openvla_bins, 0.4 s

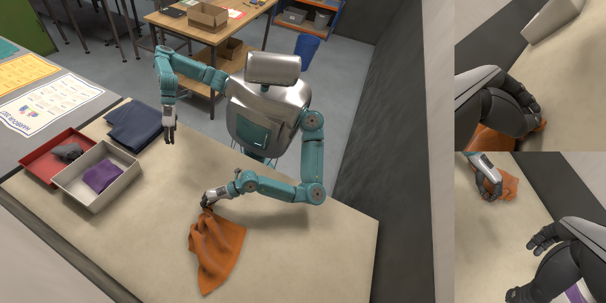R -240 -74 938, -7 64 76, -3 76 -64, 67, tips 15 6 124, 22 88 125, 4 88 126. L -82 226 920, -37 64 67, 89 2 46, 0, tips 15 -42 122, 21 -57 124, 4 -57 124. Base. Camera 1684, 7 -61 -79

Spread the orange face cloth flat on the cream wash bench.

128 128 128 128 128 128 180 128 128 128 128 128 128 128 128 128 112 104 146 128 133 129 14 128 129 129 128 128 129 128 128 128 128 128 128
